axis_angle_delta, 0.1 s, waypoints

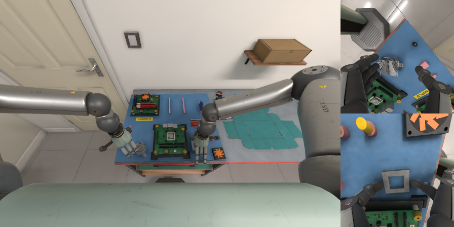R 373 -162 21, 0 0 -100, -100 -5 0, 56, tips 0 -38 135, 23 101 131, 0 36 136, -23 102 129. L 343 224 100, -3 -2 -100, 75 66 -4, 82, tips 0 51 145, 23 -49 147, 0 -49 147, -23 -49 147. Base. Head 0 54. Camera 128 0 692, 58 0 -81, 0 -100 0

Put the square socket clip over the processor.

right position: 0.1 0.0 -0.4; rotation: -0.35 -0.25 -0.90 0.5; gripper: 5.6; thumb: 0.0 -0.1 0.0; index: 0.0 0.2 -0.2; middle: 0.0 0.0 0.0; ring: 0.0 -0.1 0.1
left position: 0.0 0.1 0.0; gripper: 8.1; thumb: 0.0 0.0 0.0; middle: 0.0 0.0 0.0; ring: 0.0 0.0 0.0
base: 0.0 0.0 0.0
head: -0.5 0.0
